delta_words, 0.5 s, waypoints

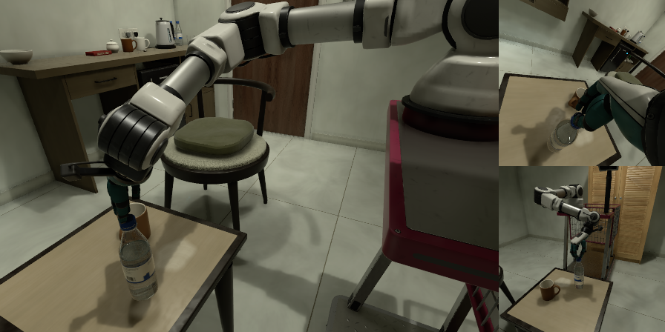R -250 340 442, -13 99 -1, -48 -5 88, 13, tips 18 35 124, 23 61 126, 6 64 127, -10 40 66. Camera 572, 0 47 88, 100 -1 0

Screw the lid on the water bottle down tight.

R right 1 up 10 tipaway 0 open 5t496494501i500502500m500499498r500500500
